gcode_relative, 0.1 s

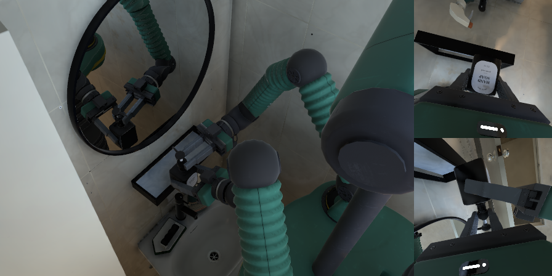R 494 -31 1346, 18 98 -12, -98 19 0, 28. L 493 -25 1276, 91 0 -42, 0 100 0, 65. Base. Camera 53 422 2218, 39 -50 -77, -78 -62 0

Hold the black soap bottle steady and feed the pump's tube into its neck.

T1 G91 G1 X-0.4 Y0.6 Z-0.4 A0.2 B0.0 C0.1 S0.3
T2 G91 G1 X0.0 Y0.0 Z0.0 A0.0 B0.0 C0.0 S55.4
